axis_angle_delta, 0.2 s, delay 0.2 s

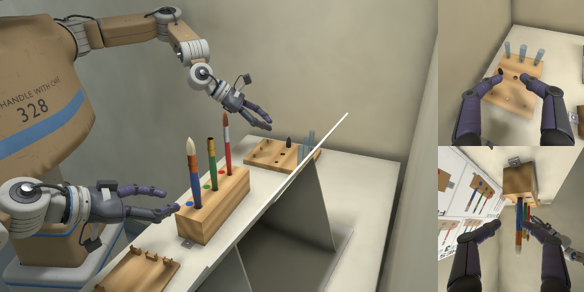R 401 -179 137, 68 61 -41, -67 74 0, 36, tips 0 -26 146, 0 26 147. L 596 222 113, 80 -4 -60, -5 -100 0, 30, tips 0 24 146, 0 -23 146. Base. Camera 588 -657 509, -14 87 -47, 99 12 -7

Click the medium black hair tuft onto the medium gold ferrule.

right position: 0.0 0.0 0.0; thumb: 0.0 0.0 0.0; index: 0.0 0.0 0.0
left position: 4.4 3.0 -4.1; rotation: 0.02 -0.26 0.97 8.9; gripper: 3.0; thumb: 0.0 0.0 0.0; index: 0.0 0.0 0.0
